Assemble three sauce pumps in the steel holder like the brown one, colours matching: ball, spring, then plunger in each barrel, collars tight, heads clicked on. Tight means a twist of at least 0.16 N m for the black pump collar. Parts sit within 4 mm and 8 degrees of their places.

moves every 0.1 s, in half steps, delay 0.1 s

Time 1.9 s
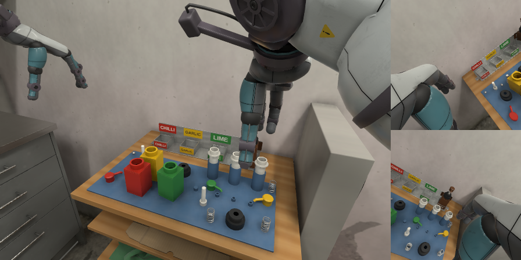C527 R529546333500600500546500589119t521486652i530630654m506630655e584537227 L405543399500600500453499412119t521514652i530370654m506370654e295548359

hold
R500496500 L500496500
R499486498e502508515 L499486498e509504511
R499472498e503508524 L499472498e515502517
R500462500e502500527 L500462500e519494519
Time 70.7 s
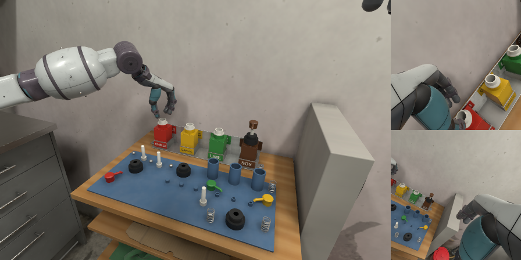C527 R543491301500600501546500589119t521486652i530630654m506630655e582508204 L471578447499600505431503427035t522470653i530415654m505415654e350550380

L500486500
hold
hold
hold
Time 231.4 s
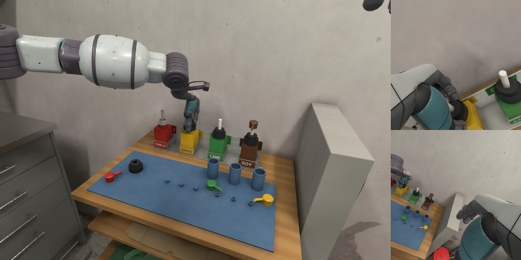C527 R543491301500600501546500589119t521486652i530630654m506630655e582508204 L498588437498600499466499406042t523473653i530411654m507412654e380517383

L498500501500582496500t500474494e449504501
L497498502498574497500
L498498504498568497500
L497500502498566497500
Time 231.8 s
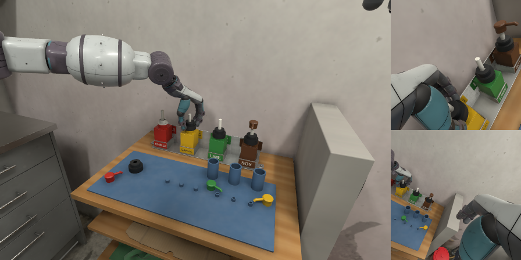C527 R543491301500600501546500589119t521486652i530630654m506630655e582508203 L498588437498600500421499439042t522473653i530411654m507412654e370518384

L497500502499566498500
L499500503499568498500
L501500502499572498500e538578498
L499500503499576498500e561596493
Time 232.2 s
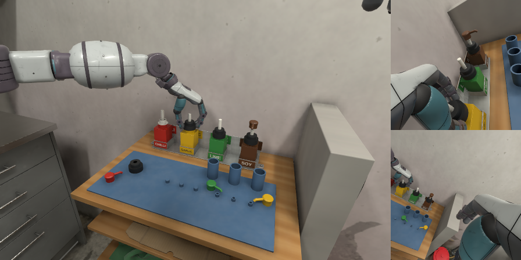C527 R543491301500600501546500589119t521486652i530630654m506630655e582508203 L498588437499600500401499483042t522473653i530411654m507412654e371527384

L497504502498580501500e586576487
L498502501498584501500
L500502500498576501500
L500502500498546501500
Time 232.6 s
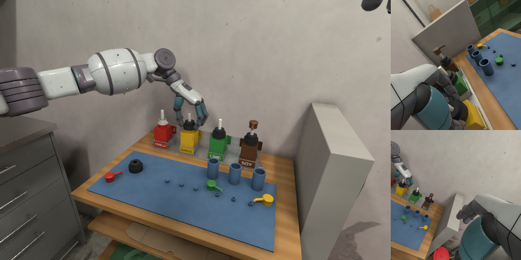C527 R543491301500600501546500589119t521486652i530630654m506630655e582508204 L498588437501600500408501540042t522473653i530411654m507411654e386541382

L500500500
L497500499501504502500
hold
L500500500501500502500
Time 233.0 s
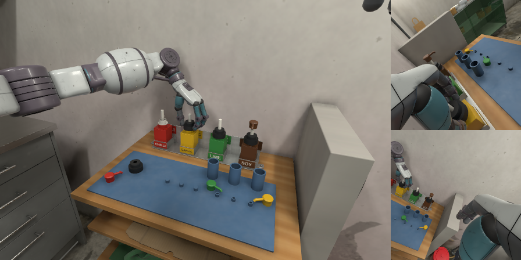C527 R543491301500600501546500589119t521486652i530630654m506630655e582508204 L498588437500600499414501552042t522473653i530411654m506411654e395540380

L501500502
Lt500483496i500510498m500506498
Lt500496500i500502500m500501500
Lt500501500i500499500m500499500
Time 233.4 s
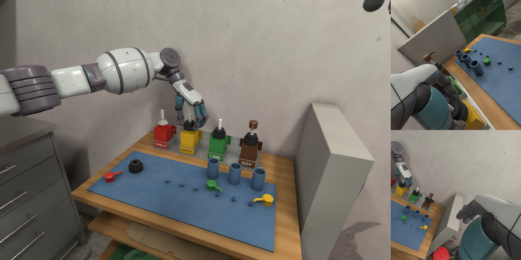C527 R543491301500600501546500589119t521486652i530630654m506630655e582508204 L498588437500600500414500552042t522474653i530411654m506411654e396540380

L498500501503500501500
Li500499500m500499500
L500502500500496500500t500501500m500499500
L500502500500484500500t500503500i500497500m500496500
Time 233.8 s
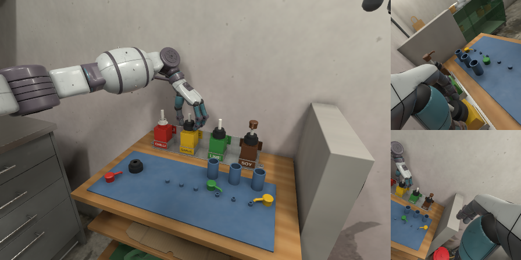C527 R543491301500600501546500589119t521486652i530630654m506630655e582508204 L498588437499600501414499551046t522475653i530409654m506409654e395540380

L500500500500454500500t499507500i499494500m500494500
L500500500500428500500t499505500i499492500e402508513
L497500499501420497500t499502500i500496500m500498500
L499498498501420497500i501500500
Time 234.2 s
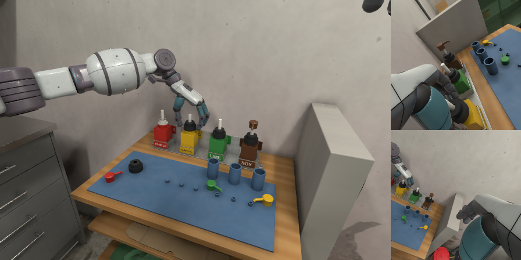C527 R543491301500600501546500589119t521486652i530630654m506630655e583509204 L498589437498600500401498517058t522481653i529402654m506404654e384542382

L501498497501424497500i500503500
L505500497501426497500
L503502498501428497500i500501500
L502500499501428497500
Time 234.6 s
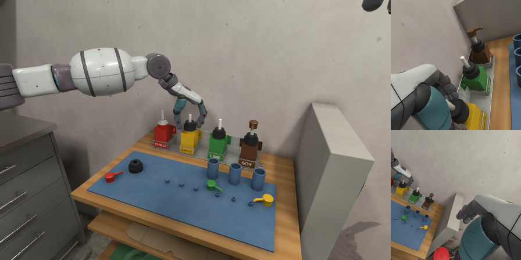C527 R543491301500600501546500589119t521486652i530630654m506630655e582509204 L498589437498600500407498462056t521480653i530404654m506404654e371539383

L500500500502426499500
L502500499502422499500
L504500500503416501500
L504502500503410501500
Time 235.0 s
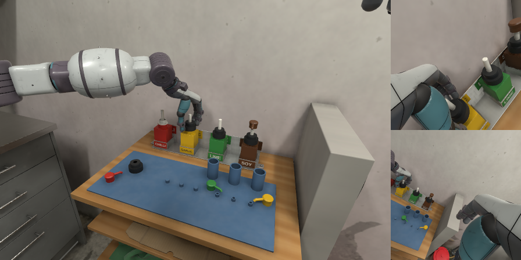C527 R543491301500600501546500589119t521486652i530630654m506630655e582509204 L498589437500600499441499420056t521480653i530404654m506404654e370537383

L504502500501406502500e573492497
L503502501501404502500
L503500501502402503500e605496488
L502502499500402504500
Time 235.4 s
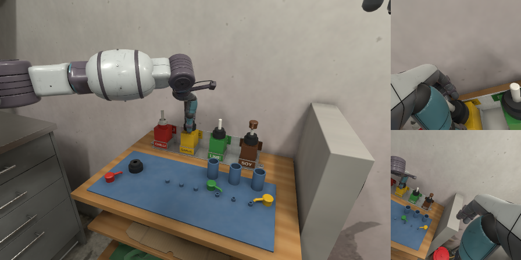C527 R543491301500600500546500589119t521486652i530630654m506630655e583509204 L498589438501600499504499400056t521480653i530404654m506404654e383536383

L502500499500402504500e618498475
L502504499500402504500
L502504499500402504500e624480462
L501504497500418504500e607462465
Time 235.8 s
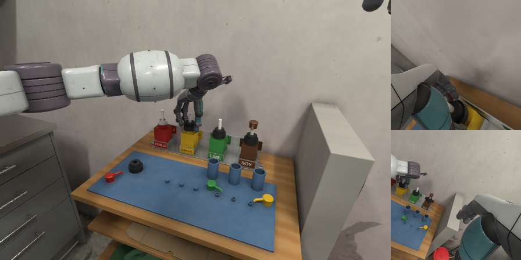C527 R543491301500600500546500589119t521486652i530630654m506630655e582508204 L498589438501600500568499427056t521480653i530404654m506404654e405537378

L499496498500454504500
L499496498499484503500
hold
hold
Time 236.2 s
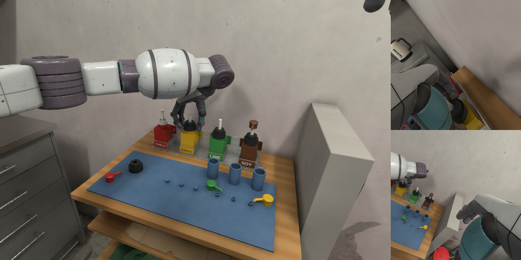C527 R543491301500600501546500589119t521486652i530630654m506630655e583509204 L499589438500600500587500451056t521480653i530404654m506404654e419532374

hold
Lt500499500i500501500m500501500
Lt500495500i500504500m500504500
Li500505500m500505500
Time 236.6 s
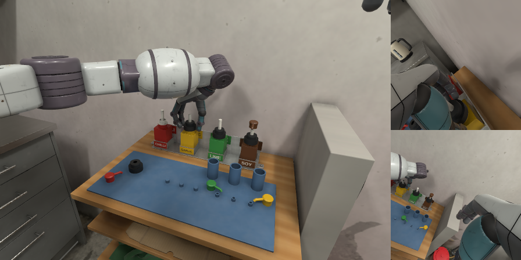C527 R543491301500600501546500589119t521486652i530630654m506630655e582508204 L498589438500600500587500450055t521480653i530404654m506404654e419532373

Lt500495500m500505500
Lt500496500i500504500m500505500
Lt500501500i500504500m500505500
Li500499500m500505500
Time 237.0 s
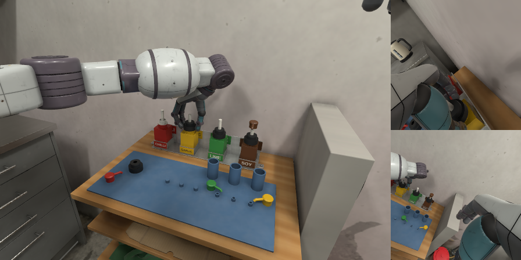C527 R543491301500600501546500589119t521486652i530630654m506630655e582508204 L498589438500600500587500450046t521476654i530409654m506410655e420532373

Lt501491498i500503499m500501499
Lt501479496i500509498m500503498
Lt502471493i499515497m500506498
L500500500500502500500t502474494i499515497m500508498
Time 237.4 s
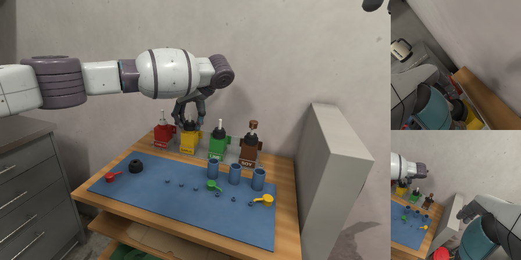C527 R543491301500600501546500589119t521486652i530630654m506630655e582509204 L498589438500600500587500450043t521474653i530410654m506411654e420532373

L500500500500532500500i499517497m500509498
L500500500500568500500e417486532
L497500499500590500500
L496500498499596498500e385484535
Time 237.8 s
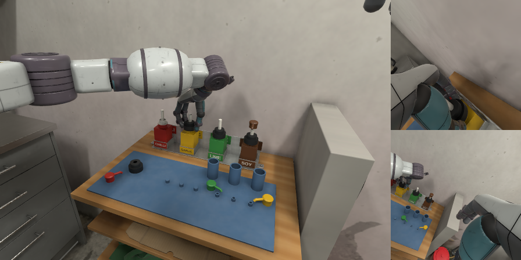C527 R544491301500600501546500589119t521486652i530630654m506630655e582508203 L499589438499600500567501426042t522473653i530410655m506412654e412531376

L498502497499598498500
L499500498499598498500e387494522
L499500498499598498500
L497500499498598497500e401502511
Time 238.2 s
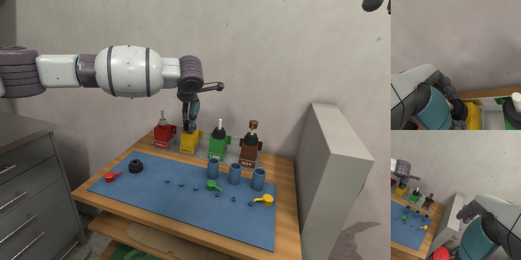C527 R543491301500600501546500589119t521486652i530630654m506630655e582508203 L499589437498600501503501400042t522473653i530410655m506412654e390529382

L497500499496596498500
L497500499496594498500e429504503
L497500499498588497500e447500502
L498500501498578497500
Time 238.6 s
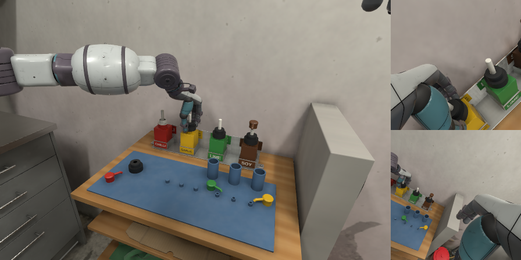C527 R543491301500600501546500589119t521486652i530630654m506630655e582509203 L498590437497600501439499421042t522473653i530410655m506412654e373529384

L498500501498572497500
L500502500496572498500t500475494
L498500501497570499500
L498500501497570499500e528526499
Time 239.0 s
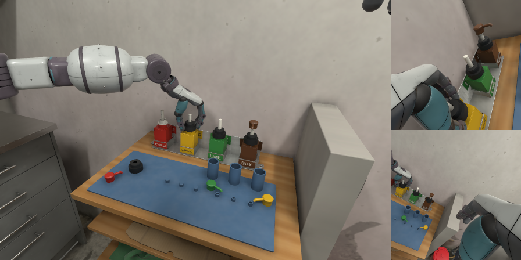C527 R543491301500600501546500589119t521486652i530630654m506630655e582508204 L498590437499600501407499462042t522473653i530410655m506412654e369532384

L500502500497572499500
L501500502497574499500e566546493
L500502500498578501500
L500504500498584501500
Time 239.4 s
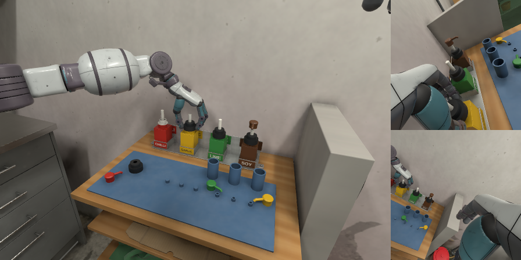C527 R543491301500600501546500589119t521486652i530630654m506630655e583509204 L498589437500600501401500514042t522473653i530410655m506412654e377539383

L502502499498572501500
L501502497499540503500
hold
hold
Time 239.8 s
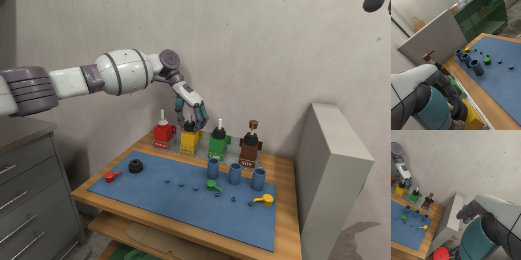C527 R544491301500600501546500589119t521486652i530630654m506630655e582508204 L498590437500600500414500551042t521473653i530410655m506412654e394541381

L500502500
hold
hold
hold
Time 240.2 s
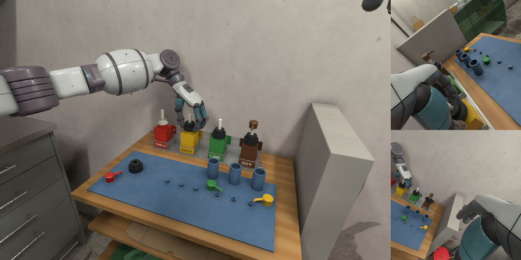C527 R543491301500600501546500589119t521486652i530630654m506630655e582508204 L498590437500600500414500551042t521473653i530411655m506412654e395540381

hold
hold
Lt500487498i500508499m500504499
L500502500501498502500t501500500i500501500m500501500
Lt500501500i500499500m500499500
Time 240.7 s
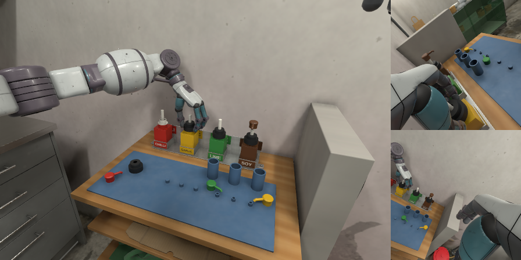C527 R543491301500600501546500589119t521486652i530630654m506630655e582509204 L498590437499600500414499551043t521474653i530410655m505412654e395540381

hold
L500502500500498500500t500499500i500499500m500499500
L500500500500490500500t500500499i500499500m500498500
L498500501500460500500t500504500i500495500m500494500
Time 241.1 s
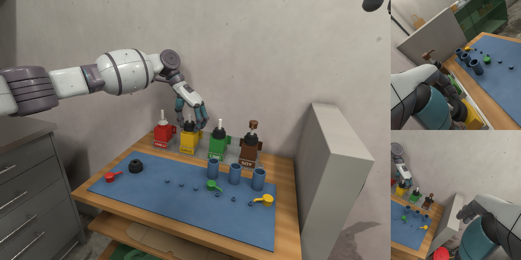C527 R543491301500600501546500589119t521486652i530630654m506630655e582509204 L498590436499600500413499549046t521476653i530409655m505410655e394540381

L499500503502430499500t500506500i500493500m500493500
L498498501502420499500i500495500m500495500
L499496498501420497500t501502500i500499500
L501498497501424497500e429482503
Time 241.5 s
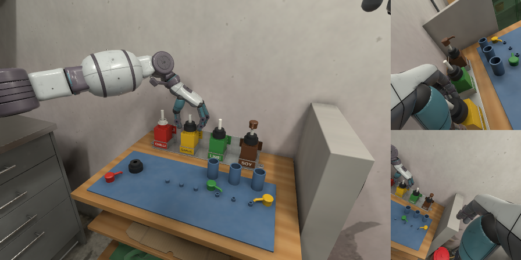C527 R543491301500600501546500589119t521486652i530630654m506630655e583509204 L498590437497600500400497504058t521481653i530403655m505403655e380542382

L502500499502426496500m500501500
L503500501502428496500t500499500e469488503
L503500501501428497500
L502500499502426499500
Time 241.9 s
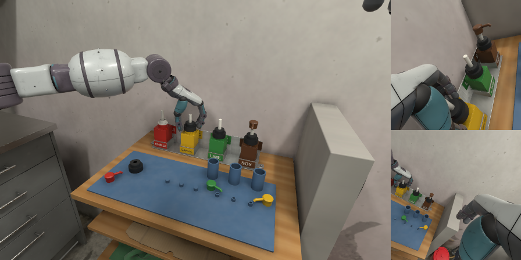C527 R543491301500600501546500589119t521486652i530630654m506630655e582508204 L498590437499600500412499453057t522481653i530404655m505404655e369539383

L501498502502424499500
L503498501502418499500
L503498501503410501500e551488499
L503498501503406501500
